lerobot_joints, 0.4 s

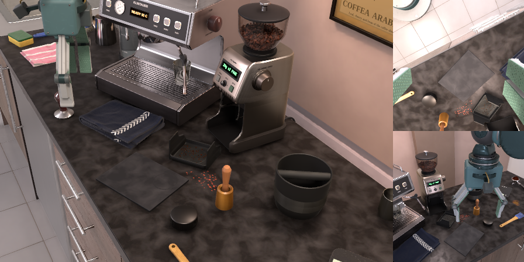R joints -36 4 111 0 90 57, 554 385 309, -1 0 -100, 35 94 0, 144. Torso joints 176. Camera 419 -577 830, 34 75 -56, 92 -40 2
{"j1.pos": -36.1, "j2.pos": 4.0, "j3.pos": 110.8, "j4.pos": 0.4, "j5.pos": 90.4, "j6.pos": 56.8, "grip.pos": 88, "t1.pos": 176.5}

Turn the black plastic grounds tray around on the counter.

{"j1.pos": -34.3, "j2.pos": 8.7, "j3.pos": 113.7, "j4.pos": -0.1, "j5.pos": 90.2, "j6.pos": 72.3, "grip.pos": 88, "t1.pos": 176.5}
